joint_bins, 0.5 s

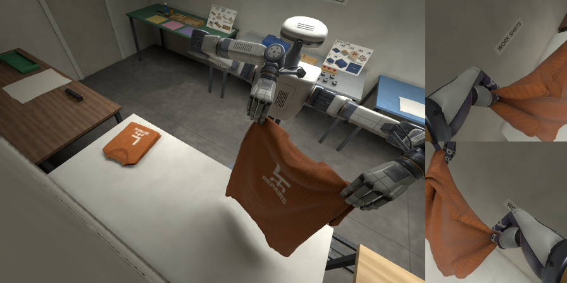R joints 125 22 -83 110 -106 85 -102, 486 32 708, 30 8 -95, 93 22 31, 0, tips 16 41 124, 22 52 126, 4 47 126, -12 47 122, -28 49 110. L joints 115 63 -83 79 111 -68 -16, 614 354 709, 25 -17 -95, -78 54 -30, 0, tips 12 -44 124, 21 -51 126, 2 -50 127, -12 -46 121, -27 -49 109. Torso joints 924. Base. Camera 1016 132 1183, -56 -30 -77, -54 84 7

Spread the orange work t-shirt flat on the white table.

137 73 127 104 133 148 167 0 128 128 128 128 128 128 128 128 128 128 128 128 128 128 128 117 122 138 76 143 103 73 0 128 128 128 128 128 128 128 128 128 128 128 128 128 128 128 128 128 128 128
